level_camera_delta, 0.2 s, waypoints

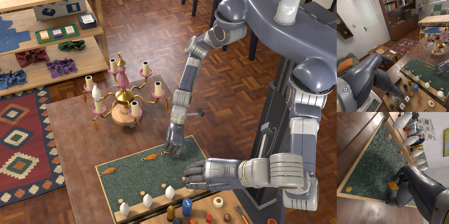R 13 1219 952, -37 93 -5, 15 0 -99, 19, tips 16 23 106, 17 71 107, 6 44 74, -10 40 66, -21 39 60. L 112 785 538, -13 91 40, 98 16 -6, 96, tips 15 12 123, 21 -106 124, 4 -106 125, -13 -107 122, -28 -104 102. Base. Camera 1217, 0 72 70, 100 0 0

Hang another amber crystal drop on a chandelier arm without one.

R499500500500500500493t501505500i500499500m500500500r500499500l501500500 L500500500 B500500500
